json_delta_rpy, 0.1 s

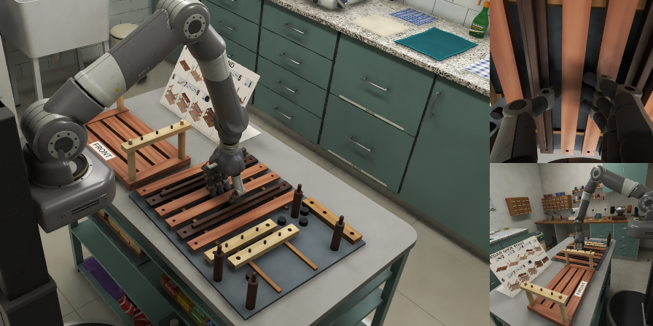R 569 -33 46, 0 -2 -100, 5 100 -2, 37, tips 0 -31 176, 30 29 178, 0 30 178, -30 29 178. Base. Camera -329 -988 1131, 57 57 -59, 74 -67 8

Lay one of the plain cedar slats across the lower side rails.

{"arm": {"grip": 0.44, "thumb": {"thumb_x": 0.0, "thumb_y": -2.9, "thumb_z": 0.1}, "middle": {"middle_x": 0.0, "middle_y": 2.5, "middle_z": 0.0}, "ring": {"ring_x": 0.0, "ring_y": 1.3, "ring_z": 0.0}}}
